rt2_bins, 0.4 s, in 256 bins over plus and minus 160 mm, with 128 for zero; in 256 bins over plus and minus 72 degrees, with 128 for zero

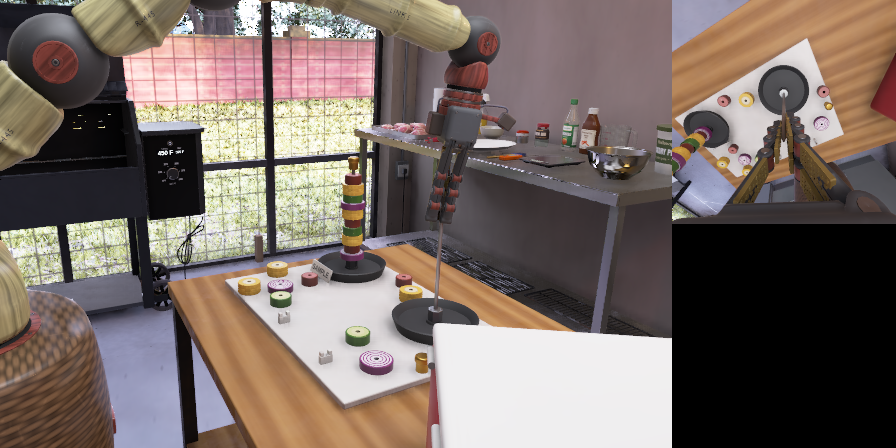R 745 -118 233, -12 6 -99, -45 -89 0, 6. Camera 117 -834 487, 49 82 -29, 86 -51 1

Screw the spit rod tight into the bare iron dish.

0 131 130 128 128 129 53 247
